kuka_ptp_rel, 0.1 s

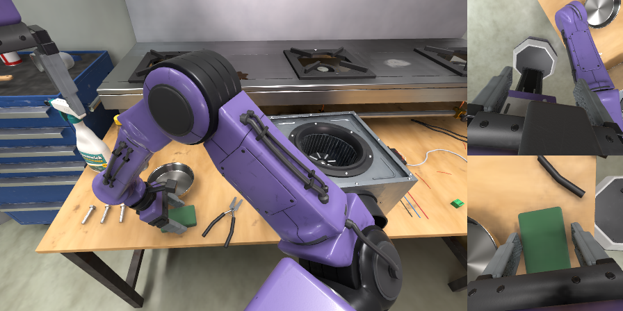R joints 133 -7 16 97 -7 -76 1, 443 -198 25, -28 -42 -86, -83 56 0, 74. L joints 157 -11 48 50 40 -134 95, 421 -52 441, 0 0 -100, 0 -100 0, 94. Torso joints 624. Camera 106 -61 584, 49 -53 -69, -74 -68 0

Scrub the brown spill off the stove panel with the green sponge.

R: PTP_REL {A1 0.14, A2 0.16, A3 0.03, A4 0.32, A5 -0.29, A6 0.64, A7 -0.12}
R: GRIP(48.2)
